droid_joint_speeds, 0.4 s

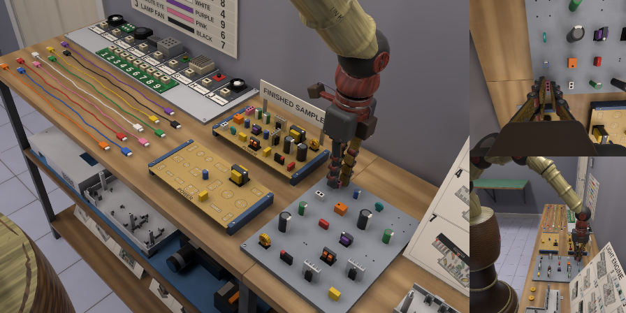R joints 18 48 25 63 0 44 79, 711 -215 23, 0 0 -100, -99 11 0, 10. Torso joints 261. Camera 45 -475 668, 60 46 -65, 62 -78 1

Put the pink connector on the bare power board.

[0.00, -0.01, -0.01, 0.00, 0.00, 0.01, 0.00, 1.00, 0.000]
